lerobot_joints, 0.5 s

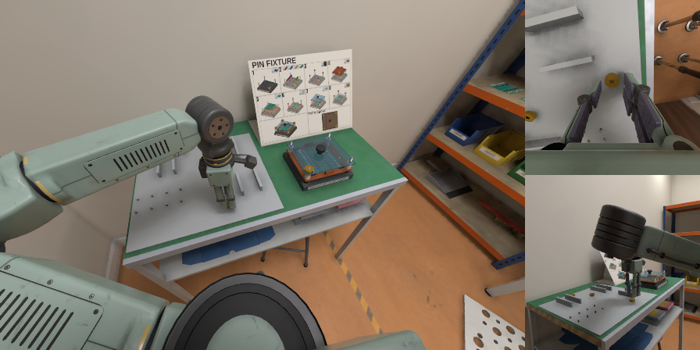R joints -73 106 78 132 70 88 34, 568 19 55, 0 0 -100, -100 8 0, 36. Torso joints 555. Base. Camera 233 -15 503, 66 -13 -74, -19 -98 0
{"j1.pos": -72.6, "j2.pos": 106.3, "j3.pos": 77.8, "j4.pos": 131.8, "j5.pos": 69.9, "j6.pos": 87.6, "j7.pos": 34.0, "grip.pos": 30, "t1.pos": 555.2, "forward.pos": 0.0, "left.pos": 0.0, "turn_left.pos": 0.0}

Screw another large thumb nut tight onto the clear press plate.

{"j1.pos": -72.0, "j2.pos": 104.8, "j3.pos": 81.8, "j4.pos": 132.9, "j5.pos": 73.7, "j6.pos": 85.6, "j7.pos": 33.5, "grip.pos": 30, "t1.pos": 555.3, "forward.pos": 0.0, "left.pos": 0.0, "turn_left.pos": 0.0}
